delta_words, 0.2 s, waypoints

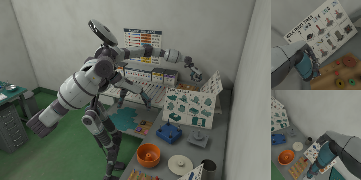R -28 553 789, 1 100 0, 99 -1 -11, 119, tips 21 -14 152, 30 130 154, 6 130 155. L 623 988 1839, 1 100 0, -90 1 44, 3, tips 24 -40 133, 27 -73 136, 9 -54 81. Base. Camera 1127, -2 51 86, 100 3 0

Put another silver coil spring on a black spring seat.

R right 0t500500500i500500500m500500500 L left 3 up 57 near 4 tipaway 0 close 3t501495498i500504497m500500499 B500500500
